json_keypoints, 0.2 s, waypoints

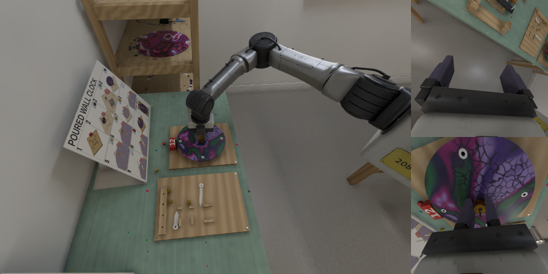R 354 -593 48, 0 0 -100, -78 63 1, 23. L 466 191 274, 43 -39 -81, -35 -90 25, 94. Base. Camera 659 -209 659, -40 -47 -79, -76 64 1
{"right": {"points": [354.3, -593.8, 168.4, 370.7, -606.8, 48.2, 337.2, -579.7, 48.5]}, "left": {"points": [414.4, 238.1, 371.2, 446.4, 139.4, 288.3, 486.5, 242.2, 259.6]}, "base": [0.0, 0.0, 0.000]}

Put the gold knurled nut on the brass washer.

{"right": {"points": [353.4, -591.5, 167.3, 357.6, -600.5, 47.3, 348.6, -582.4, 47.4]}, "left": {"points": [414.5, 238.2, 371.3, 446.5, 139.5, 288.4, 486.6, 242.3, 259.8]}, "base": [0.0, 0.1, 0.000]}
